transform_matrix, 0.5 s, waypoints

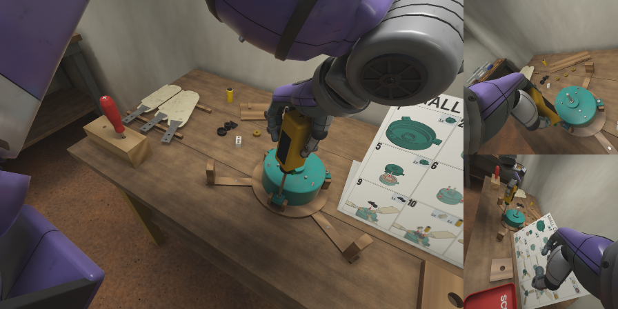R 463 -332 322, 0 0 -100, 61 79 0, 16, tips 17 25 106, 17 69 108, 6 44 74, -10 40 66. L 454 99 229, 1 -1 -100, -57 -82 0, 36, tips 15 -20 124, 21 -71 126, 4 -71 125, -12 -67 122. Base. Head 32 47. Camera 161 43 490, 58 36 -73, 53 -85 0
right matrix: -0.792 0.610 0.003 0.463 0.610 0.792 0.002 -0.332 -0.001 0.004 -1.000 0.322; gripper: 0.016; thumb: 0.017 0.025 0.106; index: 0.017 0.069 0.108; middle: 0.006 0.044 0.074; ring: -0.010 0.040 0.066
left matrix: 0.822 -0.569 0.012 0.454 -0.569 -0.823 -0.008 0.099 0.015 0.000 -1.000 0.229; gripper: 0.036; thumb: 0.015 -0.020 0.124; index: 0.021 -0.071 0.126; middle: 0.004 -0.071 0.125; ring: -0.012 -0.067 0.122
base: 0.000 0.000 0.000
head: 0.564 0.819

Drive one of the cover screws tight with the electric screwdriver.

right matrix: -0.792 0.610 0.003 0.463 0.610 0.792 0.002 -0.332 -0.002 0.004 -1.000 0.322; thumb: 0.018 0.024 0.107; index: 0.017 0.070 0.108; middle: 0.006 0.043 0.074
left matrix: 0.658 -0.753 0.010 0.456 -0.753 -0.658 -0.014 0.099 0.017 0.001 -1.000 0.219; gripper: 0.021; thumb: 0.017 -0.048 0.116; index: 0.020 -0.055 0.122; middle: 0.003 -0.063 0.123; ring: -0.012 -0.064 0.121
base: 0.001 0.000 0.000
